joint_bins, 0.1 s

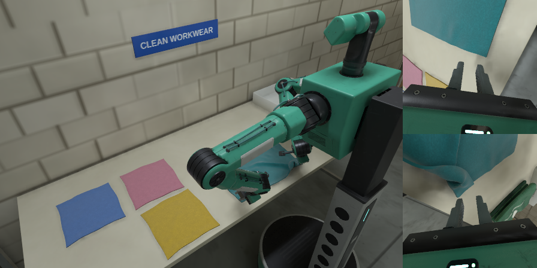R joints 70 -15 -132 119 -110 106 -98, 215 -38 80, 34 -53 -77, 80 -26 53, 24. L joints 39 89 -124 139 -34 -56 22, 214 386 62, 55 1 -84, -84 0 -55, 24. Torso joints 757. Base. Camera -400 973 1025, 69 -44 -58, -57 -82 -5

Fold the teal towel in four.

130 133 132 132 126 125 132 57 131 135 133 127 142 139 119 55 128 128 128 128
